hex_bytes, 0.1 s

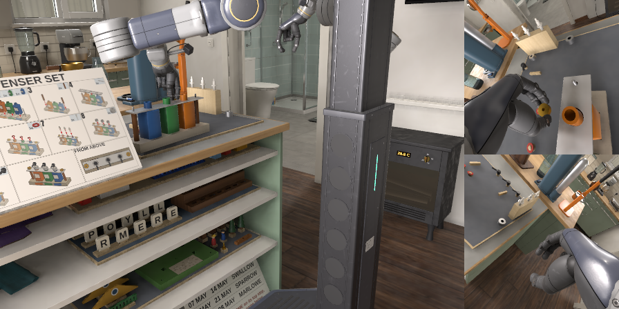R 218 101 1598, 0 100 0, -87 0 49, 34, tips 15 22 124, 24 72 126, 6 71 125, -10 40 66, -21 39 59. L -212 238 1344, 0 100 0, -11 0 -99, 18, tips 15 -30 124, 25 -63 126, 6 -63 125, -10 -42 56, -22 -42 51. Base. Camera 1247, -1 32 95, 100 3 0

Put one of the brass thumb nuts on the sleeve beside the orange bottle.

800800800800800800A428008008008008008008008008008008008008008008008817FE76D802807721F88800800800800800800800800800800800800800800800800800800
